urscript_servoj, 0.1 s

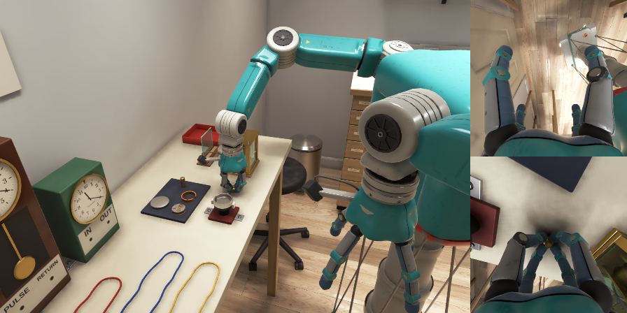R joints 95 36 -111 83 -74 56 8, 503 -152 12, 1 0 -100, -64 -77 0, 11, tips 0 -13 122, 12 0 122, 0 12 123, -12 0 123. L joints 81 98 -61 135 -67 91 -9, 299 340 234, 0 0 -100, 40 -91 0, 126, tips 0 73 123, 73 0 123, 0 -73 123, -73 0 123. Torso joints 505. Base. Camera 473 663 604, 2 -86 -51, -100 -1 -3
servoj([1.6591, 0.6292, -1.9372, 1.4438, -1.2922, 0.9827, 0.1367]) # right
rq_move(233) # right
set_thumb([0.000, -0.013, 0.122]) # right
set_index([0.012, 0.000, 0.122]) # right
set_middle([0.000, 0.012, 0.123]) # right
set_ring([-0.012, 0.000, 0.123]) # right
servoj([1.4215, 1.7104, -1.0595, 2.3510, -1.1637, 1.5891, -0.1616]) # left
rq_move(0) # left
set_thumb([0.000, 0.073, 0.123]) # left
set_index([0.073, 0.000, 0.123]) # left
set_middle([0.000, -0.073, 0.123]) # left
set_ring([-0.073, 0.000, 0.123]) # left
set_torso([0.505])
set_base([0.000, 0.000, 0.0000])

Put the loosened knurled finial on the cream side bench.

servoj([1.6586, 0.6285, -1.9373, 1.4435, -1.2926, 0.9820, 0.1359]) # right
rq_move(235) # right
set_thumb([0.000, -0.014, 0.122]) # right
set_index([0.013, 0.000, 0.122]) # right
set_middle([0.000, 0.013, 0.123]) # right
set_ring([-0.013, 0.000, 0.123]) # right
set_base([0.000, 0.000, 0.0004])
